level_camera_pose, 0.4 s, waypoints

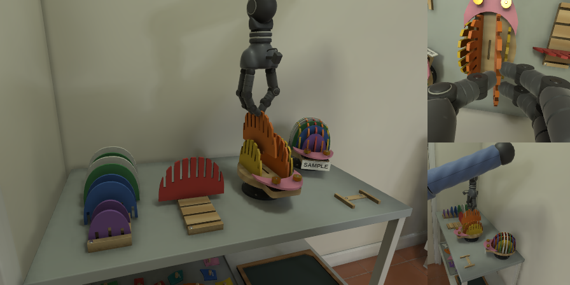R 136 140 751, 7 100 2, -92 7 -38, 0, tips 0 -13 176, 15 10 178, -15 10 177. Camera 1216, 2 32 95, 100 -5 0
R534535438507600502408507462000t500500500i500500500m500500500

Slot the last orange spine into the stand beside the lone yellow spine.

R535550438508600502406508468000t500521489i500483492m500483492
